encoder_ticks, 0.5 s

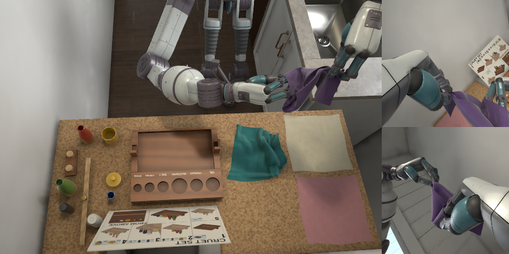R joints 78 27 -29 101 122 -35 17, 719 34 447, -34 94 7, 82 26 51, 0, tips 19 46 153, 30 60 154, 6 61 154. L joints 153 37 -87 85 91 -74 33, 791 98 592, 21 -6 -98, -92 33 -22, 0, tips 22 -43 153, 31 -60 154, 6 -58 153. Torso joints 438. Base. Camera 1215 -303 1214, -40 4 -91, 3 100 3
2934,2354,1719,3203,3442,1654,2244,0,19,46,153,30,60,154,6,61,154,3790,2472,1057,3017,3080,1203,2424,0,22,-43,153,31,-60,154,6,-58,153,438,0,0,2048

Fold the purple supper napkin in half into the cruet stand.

3105,2446,1647,3157,3387,1510,2291,0,22,60,150,29,53,151,6,60,153,3786,2472,1066,3015,3084,1214,2412,0,22,-54,149,29,-51,150,6,-56,152,438,0,0,2048
